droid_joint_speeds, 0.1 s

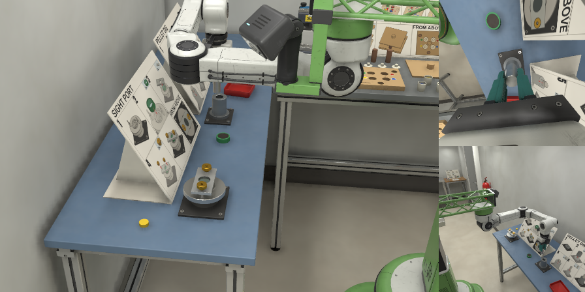R joints -10 89 84 97 -90 -97 -1, 693 -299 164, 0 0 -100, 100 6 0, 24. Torso joints 402. Base. Camera 386 1272 886, 16 -84 -52, -98 -19 0

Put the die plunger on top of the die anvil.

[0.15, -0.09, 0.08, -0.15, 0.10, 0.08, 0.01, 1.00, 0.002, 0.000, 0.000, 0.00]
